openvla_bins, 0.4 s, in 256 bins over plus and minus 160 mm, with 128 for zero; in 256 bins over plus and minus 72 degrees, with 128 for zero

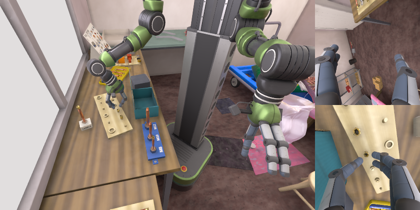R -225 0 820, -7 79 61, -97 9 -23, 20, tips 0 -19 146, 12 18 147, -12 19 147. L 256 135 374, -14 99 -7, 12 8 99, 126, tips 0 75 145, 12 -74 147, -12 -74 147. Base. Camera 601, 1 -76 -65

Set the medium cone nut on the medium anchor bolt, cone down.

128 128 127 128 128 128 41 128 128 128 128 128 128 128 128 128 128 128 128 128 128 128 255 128 128 128 128 128 128 128 128 128 128 128 128
